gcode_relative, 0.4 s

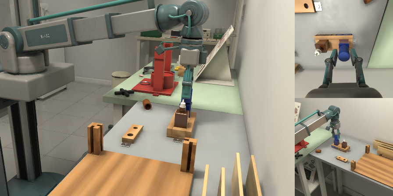R 754 -161 106, 0 0 -100, -2 100 0, 37. Camera 833 -936 345, -24 91 -33, 96 27 4

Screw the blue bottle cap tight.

G91 G1 X0.0 Y0.1 Z0.0 A0.0 B0.0 C4.9 S42.0
